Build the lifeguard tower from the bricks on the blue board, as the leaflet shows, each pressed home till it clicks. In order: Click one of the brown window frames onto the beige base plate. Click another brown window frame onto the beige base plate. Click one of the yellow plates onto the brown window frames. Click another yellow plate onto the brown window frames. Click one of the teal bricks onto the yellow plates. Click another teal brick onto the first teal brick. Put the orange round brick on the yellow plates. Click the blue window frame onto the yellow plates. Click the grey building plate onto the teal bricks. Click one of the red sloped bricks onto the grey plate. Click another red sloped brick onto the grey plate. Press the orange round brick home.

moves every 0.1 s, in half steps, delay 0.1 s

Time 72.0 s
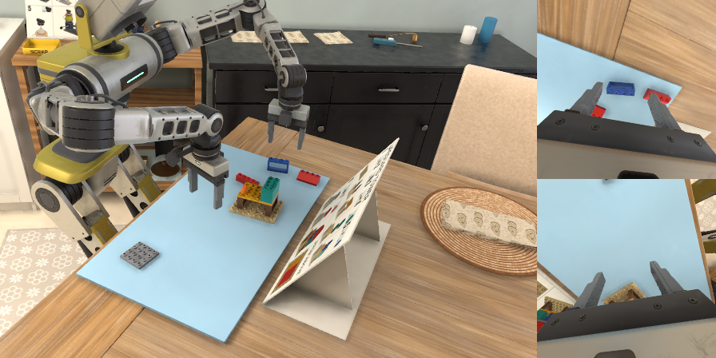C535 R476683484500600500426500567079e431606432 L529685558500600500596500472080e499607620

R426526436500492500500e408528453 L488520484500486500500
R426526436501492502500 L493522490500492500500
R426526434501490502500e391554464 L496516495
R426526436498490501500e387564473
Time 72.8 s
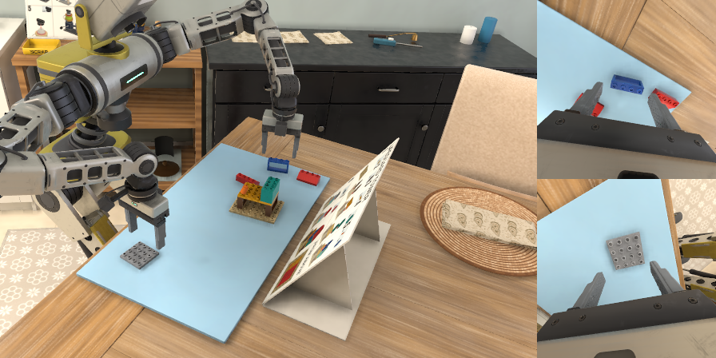C535 R446694458500600500418500557079e387624418 L526690554500600500599500484080e501608616

R489516492
R496506497500498500500
hold
hold
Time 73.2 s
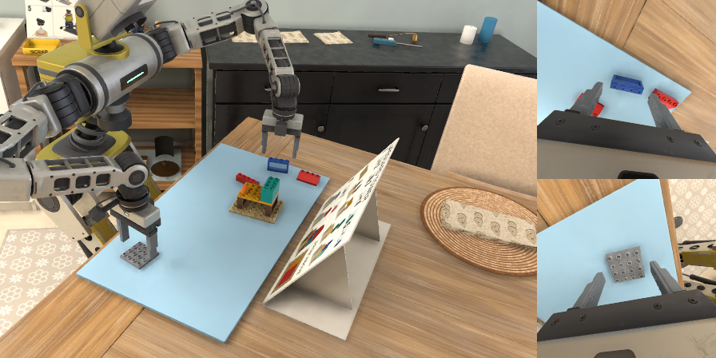C535 R443698455500600500417500556079e383626418 L526690554500600500599500484080e501608616

L502512499
L502524499500502500500e507528501
L500534500
L500536500
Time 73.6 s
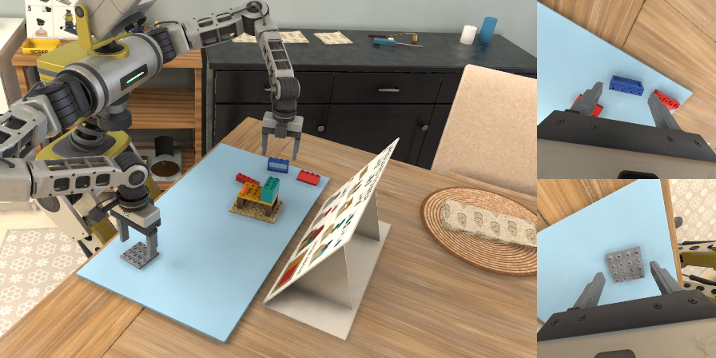C535 R443698455500600500417500556079e383626418 L526692554500600500599500483080e502611616

L502536499
L500534500
L500522500
L500510500
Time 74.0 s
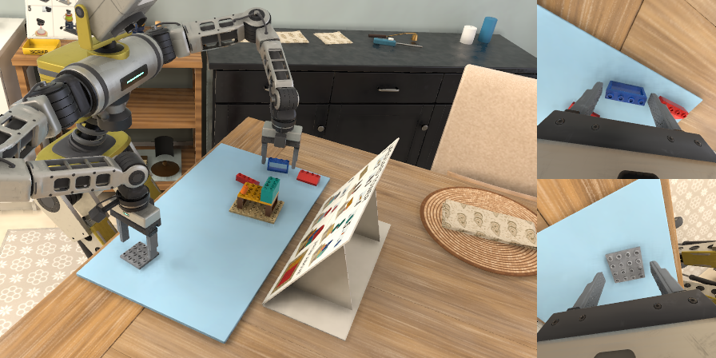C535 R443698455500600500417500556079e383626418 L526701554500600500599500483080e503615615

hold
hold
L500500500500500500460
L500500500500500500460
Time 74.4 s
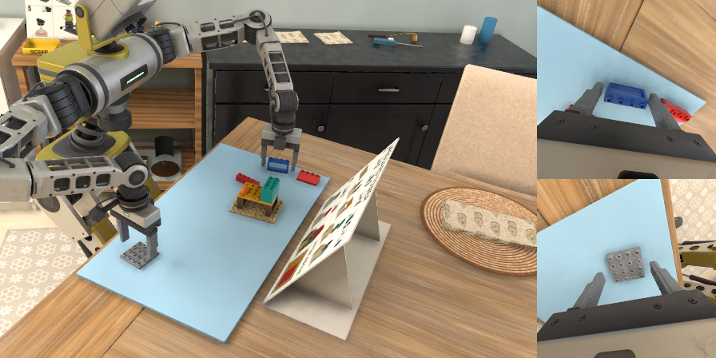C535 R443698455500600500417500556079e383626418 L526701554500600500599500483080e503616615

L500500500500500500460
L500500500500500500490
L500500500500500500490
L500500500500500500490
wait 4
L499480498
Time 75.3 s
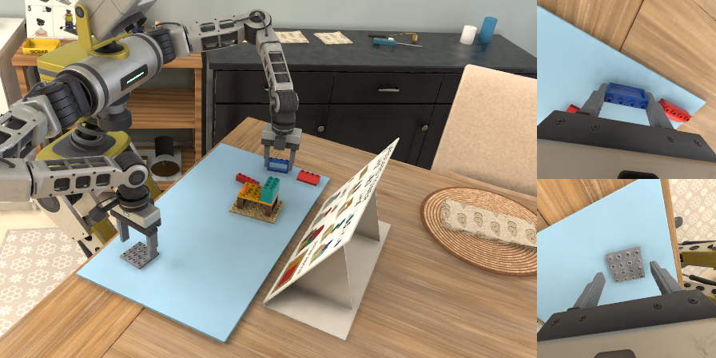C535 R443698455500600500417500556079e383626418 L526701554500600500599500483063e503616615

L498462496500496500500
L494458487500486500500
L490466474500476500500
L487474464500470500500
